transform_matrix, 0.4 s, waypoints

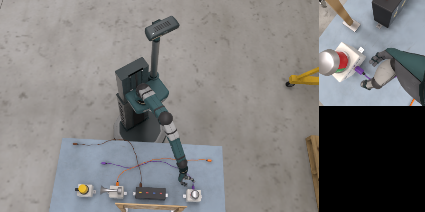R 775 -47 906, 70 43 -57, -21 -64 -74, 61, tips 15 8 124, 24 83 125, 7 84 125. Base. Camera 878 -536 3116, -31 27 -91, 56 83 5
matrix: 0.686 -0.210 0.697 0.775 -0.635 -0.640 0.432 -0.047 0.355 -0.739 -0.573 0.906; gripper: 0.061; thumb: 0.015 0.008 0.124; index: 0.024 0.083 0.125; middle: 0.007 0.084 0.125
base: 0.000 0.000 0.000

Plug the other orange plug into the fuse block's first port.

matrix: 0.760 -0.108 0.641 0.751 -0.512 -0.707 0.488 -0.036 0.400 -0.699 -0.593 0.924; gripper: 0.060; thumb: 0.015 0.009 0.124; index: 0.024 0.084 0.125; middle: 0.007 0.085 0.125
base: 0.000 0.000 0.001
